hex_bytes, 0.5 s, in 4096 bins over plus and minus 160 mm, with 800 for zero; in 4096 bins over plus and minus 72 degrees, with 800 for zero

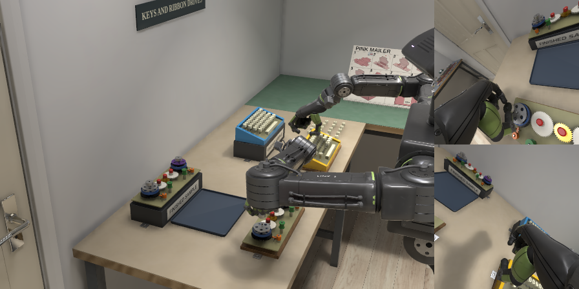R 311 686 1596, 0 100 1, -92 -1 40, 18, tips 17 24 107, 17 71 108, 6 44 74, -10 40 66, -22 39 59. L 129 763 1197, -1 100 0, 93 1 37, 10, tips 17 -29 107, 18 -63 109, 6 -45 63, -10 -42 56, -22 -42 51. Base. Camera 1687, 0 41 91, 100 0 0

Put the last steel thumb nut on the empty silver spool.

8048027FF800800800CE480080080080080080080080080080080080080080080080081586E8048037F7FFF800800800800800800800800800800800800800800800800800800
